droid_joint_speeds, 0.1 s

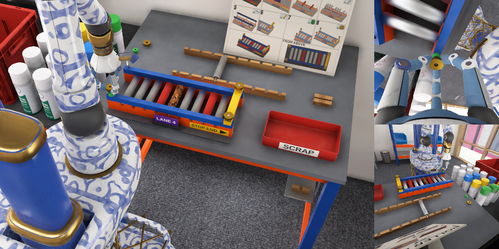R joints -44 8 -26 140 6 34 -161, 328 92 105, -1 0 -100, -99 11 1, 24, tips 0 -20 146, 17 10 145, -18 10 145. Torso joints 539. Base. Camera -529 -518 1077, 61 25 -75, 36 -93 -1

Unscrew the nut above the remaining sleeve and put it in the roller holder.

[0.03, 0.03, 0.01, -0.01, 0.03, -0.02, -0.10, 0.94, 0.000, 0.000, 0.000, 0.000, 0.000, 0.000, 0.000, 0.000, 0.000, 0.000, 0.000, 0.000, 0.00]
